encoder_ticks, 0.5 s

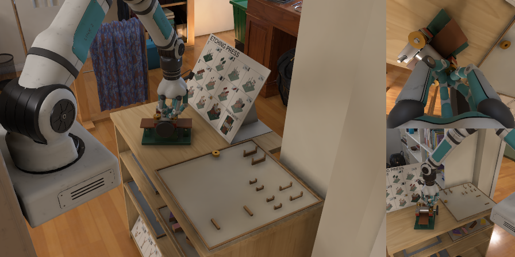R joints -26 46 95 0 38 160, 570 249 120, 0 0 -100, -70 -71 0, 22, tips 0 -17 145, 1 11 133, -15 14 136, -19 -4 138, -11 -16 143. Torso joints 742. Base. Camera -126 -704 842, 53 64 -55, 77 -64 -1
1754,2574,3131,2053,2483,3871,22,0,-17,145,1,11,133,-15,14,136,-19,-4,138,-11,-16,143,742,0,0,2048

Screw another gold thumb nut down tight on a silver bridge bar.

1754,2576,3131,2051,2484,3869,31,0,-28,146,29,-4,146,3,21,145,-18,15,145,-24,-13,146,742,0,0,2048
